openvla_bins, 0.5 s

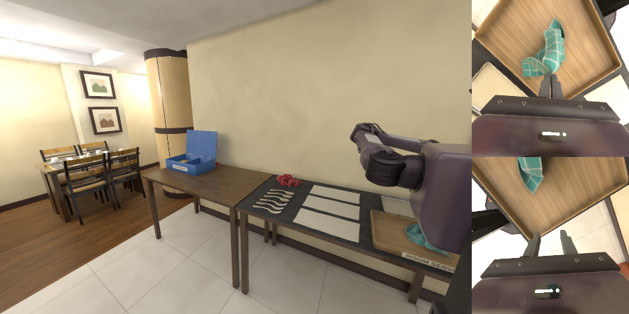R 1013 322 675, -2 94 34, 88 -15 45, 40. L 900 238 862, 5 99 16, -98 8 -19, 3. Base. Camera 656, -3 -96 -26

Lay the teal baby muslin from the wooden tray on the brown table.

85 140 174 149 164 147 112 128 128 129 128 128 128 12 128 128 128
